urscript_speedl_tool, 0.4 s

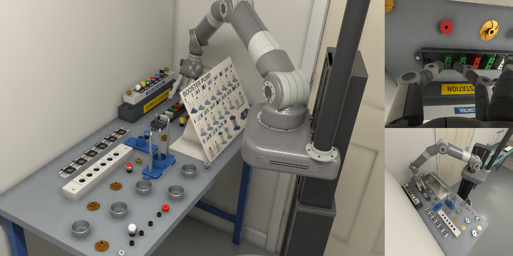R 34 984 1883, -12 99 -2, -48 -7 -87, 20, tips 0 -23 176, 30 118 163, 0 21 178, -30 117 164. Base. Camera 1903, 3 53 85, 100 -6 0

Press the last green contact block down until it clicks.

speedl(in_tool([-0.007, 0.002, -0.001, 0.00, 0.13, 0.01]), a=5)
rq_move(247)
set_thumb([0.000, 0.015, 0.000])
set_index([0.000, 0.003, -0.003])
set_middle([0.000, -0.016, 0.000])
set_ring([0.000, 0.004, -0.003])
set_base([0.000, 0.000, 0.000])
